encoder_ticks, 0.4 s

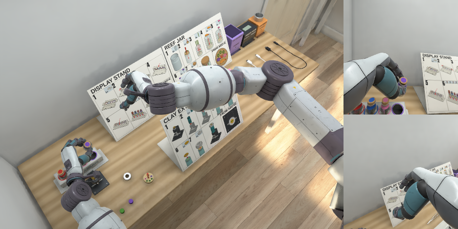R joints 111 34 -74 95 36 -92 122, 913 -131 390, 55 26 -79, 52 -85 8, 68, tips 21 14 153, 30 102 154, 5 102 154. L joints 74 16 -28 60 75 -35 -2, 1022 56 160, 27 -73 -63, -90 5 -44, 21, tips 21 -36 153, 30 -78 155, 6 -78 154. Torso joints 477. Base. Camera 422 292 1185, 31 -46 -83, -84 -55 0
3310,2440,1203,3132,2452,997,3434,68,21,14,153,30,102,154,5,102,154,2887,2235,1730,2735,2904,1645,2026,21,21,-36,153,30,-78,155,6,-78,154,477,0,0,2048

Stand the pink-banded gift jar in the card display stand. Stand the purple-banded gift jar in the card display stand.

3309,2439,1203,3132,2452,998,3434,68,21,14,153,30,102,154,5,102,154,2885,2235,1730,2736,2902,1646,2028,7,23,-53,148,29,-67,152,6,-72,151,477,0,0,2048
